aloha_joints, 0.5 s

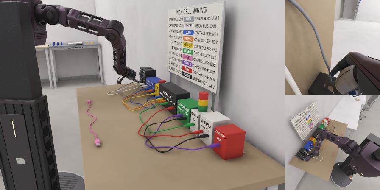R joints 4 78 -59 90 -47 -37 75, 386 -515 43, 36 -72 -59, 89 46 -2, 3, tips 14 28 104, 13 50 105, 6 37 55, -8 33 50, -18 34 45. Torso joints 802. Base. Camera -1088 -790 417, 94 15 -30, 15 -99 -2
[0.068, 1.362, -1.028, 1.574, -0.820, -0.637, 1.313, 0.04, 0.014, 0.028, 0.104, 0.013, 0.050, 0.105, 0.006, 0.037, 0.055, -0.008, 0.033, 0.050, -0.018, 0.034, 0.045, 0.802, 0.000, 0.000, 0.000]

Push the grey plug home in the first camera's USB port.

[0.075, 1.363, -1.016, 1.514, -0.879, -0.572, 1.367, 0.00, 0.018, 0.061, 0.085, 0.021, 0.016, 0.084, 0.006, 0.038, 0.053, -0.008, 0.035, 0.048, -0.018, 0.035, 0.043, 0.802, 0.000, 0.000, 0.000]
